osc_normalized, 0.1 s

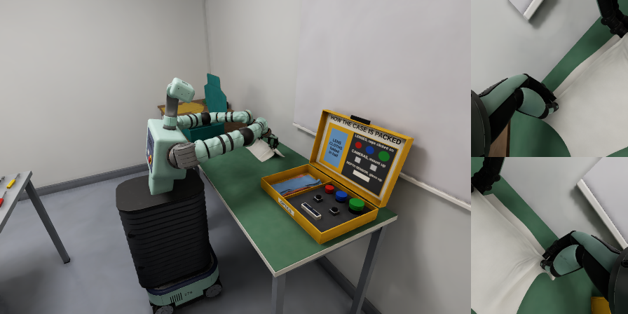R 708 29 869, 0 0 -100, 100 1 0, 1, tips 13 34 102, 18 47 104, 3 49 104. L 710 195 870, 1 0 -100, -100 0 -1, 0, tips 13 -35 103, 18 -48 104, 4 -48 104. Base. Camera -69 -1199 1556, 34 82 -46, 91 -41 -4

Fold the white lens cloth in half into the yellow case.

[0.002, 0.001, 0.057, 0.000, 0.000, 0.000, 1.00, 0.000, 0.000, 0.000, 0.000, 0.000, 0.000, 0.000, 0.000, 0.000, -0.002, 0.000, 0.057, 0.000, 0.000, 0.000, 1.00, 0.000, 0.000, 0.000, 0.000, 0.000, 0.000, 0.000, 0.000, 0.000, 0.000, 0.000, 0.000]
